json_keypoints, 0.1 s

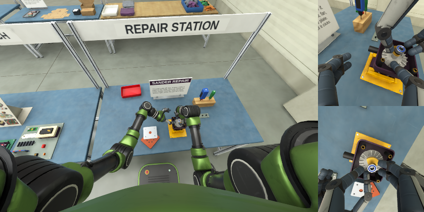R 451 -184 158, -5 -2 -100, -89 -45 5, 31, tips 0 -24 145, 12 24 146, -12 23 147. L 502 -132 131, 24 -78 -58, -96 -29 0, 90, tips 0 54 146, 12 -53 146, -12 -53 146. Base. Head -4 58. Camera 102 -5 944, 53 -4 -85, -7 -100 0
{"right": {"points": [457.4, -181.0, 277.7, 474.2, -172.6, 156.5, 428.7, -195.3, 159.2], "thumb": [0.0, -24.5, 145.0], "index": [11.5, 24.0, 146.5], "middle": [-11.5, 23.1, 146.7]}, "left": {"points": [473.1, -38.3, 201.2, 449.0, -147.7, 131.1, 554.5, -115.5, 131.5], "thumb": [0.0, 54.3, 145.7], "index": [11.5, -53.1, 146.4], "middle": [-11.5, -53.1, 146.3]}, "base": [0.0, 0.0, 0.000], "head": [-0.069, 1.013]}

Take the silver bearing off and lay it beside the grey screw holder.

{"right": {"points": [457.4, -181.3, 274.0, 474.2, -173.0, 152.8, 428.9, -195.6, 155.6], "thumb": [0.0, -23.8, 144.9], "index": [11.5, 24.5, 147.2], "middle": [-11.5, 23.0, 146.6]}, "left": {"points": [473.1, -38.4, 201.1, 449.4, -147.7, 130.9, 554.4, -115.6, 131.4], "thumb": [0.0, 54.1, 145.8], "index": [11.5, -53.3, 146.2], "middle": [-11.5, -53.3, 146.2]}, "base": [0.0, 0.1, 0.000], "head": [-0.070, 1.013]}
